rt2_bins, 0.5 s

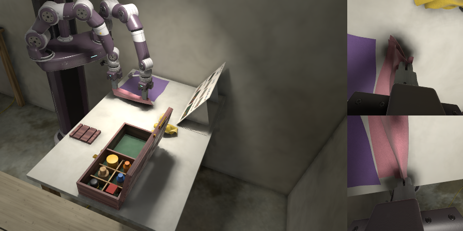R 295 119 88, 1 1 -100, 46 -89 0, 2. L 483 207 88, 2 0 -100, 45 -89 1, 3. Base. Camera 1464 -592 1060, -51 56 -66, 67 74 11

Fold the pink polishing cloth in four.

0 126 132 159 128 128 128 244 124 136 160 128 128 128 243 128 128 128
